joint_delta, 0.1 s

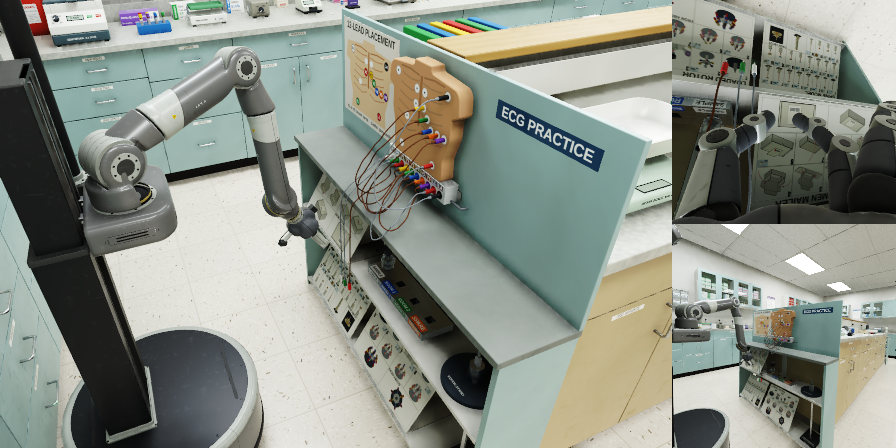R joints -23 65 -12 115 -12 -43 -49, 606 140 585, 51 24 -83, -27 96 11, 23, tips 0 -24 176, 30 121 160, 0 22 178, -30 125 156. Torso joints 684. Base. Camera 135 -1157 1580, 32 77 -56, 92 -39 -2

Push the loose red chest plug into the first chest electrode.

R490545486452454510470499t500500500i500505496m500500500r500500500 B500500500
